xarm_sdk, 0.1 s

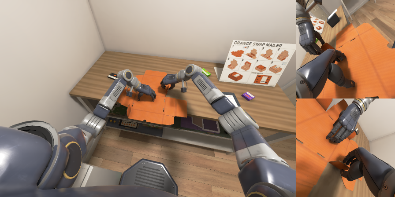R 645 -15 52, 26 0 -96, 6 100 2, 23, tips 15 28 124, 21 66 125, 4 66 125, -13 67 122, -27 69 109. L 537 117 16, 1 -1 -100, -21 98 -1, 84, tips 15 4 124, 21 -96 125, 4 -95 124, -12 -97 121, -27 -96 107. Base. Head 12 53. Camera 104 15 615, 59 12 -80, 20 -98 0
right.set_servo_cartesian([645.4, -15.3, 52.2, 179.0, 15.2, 176.4])
right.set_gripper_position(208)
right.move_thumb(15.2, 28.0, 123.8)
right.move_index(20.8, 66.4, 125.0)
right.move_middle(4.0, 66.5, 125.0)
right.move_ring(-12.5, 66.7, 122.0)
right.move_little(-27.2, 69.0, 109.3)
left.set_servo_cartesian([537.0, 116.9, 16.0, -179.4, 0.5, -167.8])
left.set_gripper_position(748)
left.move_thumb(15.0, 3.8, 124.0)
left.move_index(21.1, -96.3, 125.4)
left.move_middle(4.4, -95.0, 124.4)
left.move_ring(-12.2, -96.7, 121.2)
left.move_little(-27.2, -95.9, 106.6)
base.move(0.0, 0.0, 0.0)
head.move(11.6, 52.8)

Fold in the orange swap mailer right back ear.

right.set_servo_cartesian([646.4, -15.2, 52.0, 179.0, 15.2, 176.3])
right.set_gripper_position(179)
right.move_thumb(15.2, 30.0, 123.8)
right.move_index(20.8, 63.4, 125.0)
right.move_middle(4.0, 62.5, 125.0)
right.move_ring(-12.5, 61.7, 122.0)
right.move_little(-27.2, 65.0, 109.3)
left.set_servo_cartesian([535.4, 118.0, 4.5, -180.4, -0.1, -167.5])
left.move_thumb(15.0, 0.8, 125.0)
left.move_middle(3.4, -98.9, 126.2)
left.move_ring(-12.1, -96.9, 121.2)
left.move_little(-27.4, -97.0, 106.4)
